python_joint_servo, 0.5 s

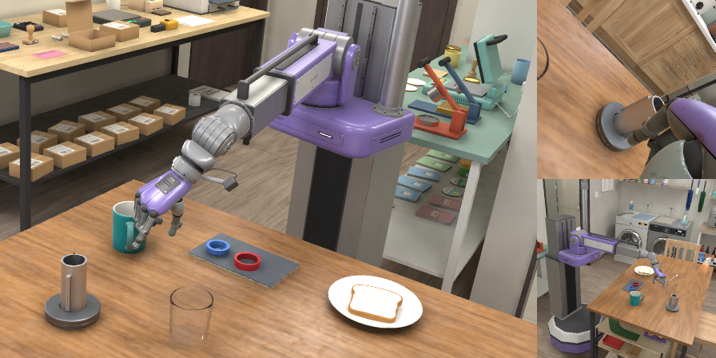R joints -17 86 173 -26 -56 24, 783 154 137, -2 -21 -98, 100 -5 -1, 49, tips 15 0 122, 16 94 121, 6 36 86, -9 31 78, -18 32 70. Torso joints 631. Base. Camera 1748 1119 868, -74 -54 -39, -63 77 12
arm.servo_j([-0.290, 1.505, 0.173, -0.446, -0.986, 0.418])
arm.gripper.move(0.049)
arm.move_thumb(0.015, 0.000, 0.122)
arm.move_index(0.016, 0.094, 0.121)
arm.move_middle(0.006, 0.036, 0.086)
arm.move_ring(-0.009, 0.031, 0.078)
arm.move_little(-0.018, 0.032, 0.070)
torso.move(0.631)
base.move(0.000, 0.000, 0.000)

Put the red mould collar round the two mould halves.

arm.servo_j([-0.463, 1.446, 0.086, -0.626, -1.249, 1.200])
arm.move_thumb(0.015, 0.001, 0.122)
arm.move_index(0.016, 0.093, 0.121)
arm.move_little(-0.018, 0.032, 0.071)
